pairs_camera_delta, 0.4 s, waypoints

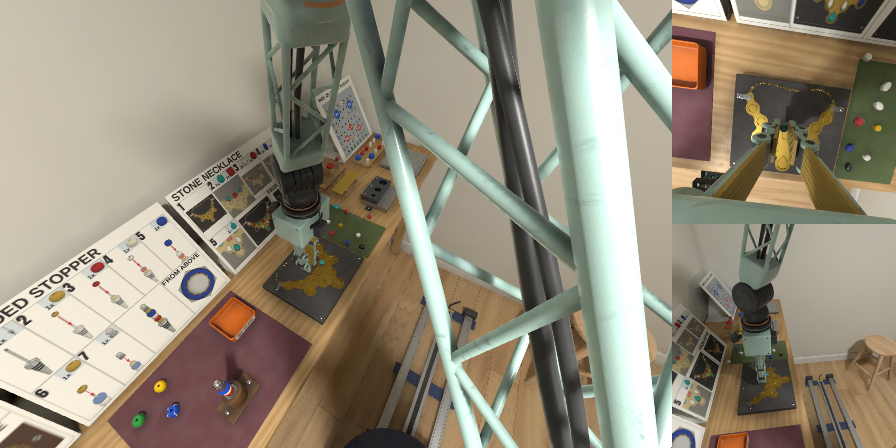R -83 112 776, -2 65 76, 52 -65 56, 15. Camera 730, 0 -66 -75

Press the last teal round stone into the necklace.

position x=+5 y=+29 z=-10 rotation rx=-1.0 ry=+0.1 rz=-0.2 grip=-15
